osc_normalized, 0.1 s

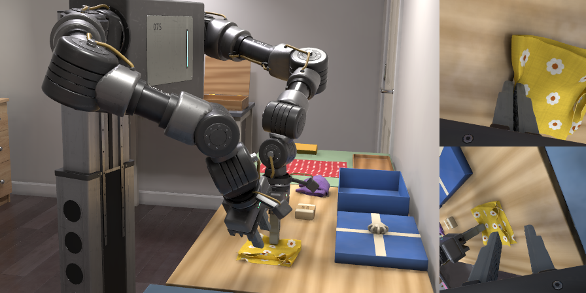R 513 -275 119, 0 64 -77, 0 -77 -64, 30. L 444 -36 21, 1 -5 -100, 20 -98 5, 2. Base. Camera 957 -1305 523, -45 87 -20, 89 47 1

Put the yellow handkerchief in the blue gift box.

[0.000, 0.000, 0.000, 0.000, 0.000, 0.000, 0.45, 0.007, -0.038, 0.076, 0.000, 0.000, 0.000, 0.96, 0.000, 0.000, 0.000]
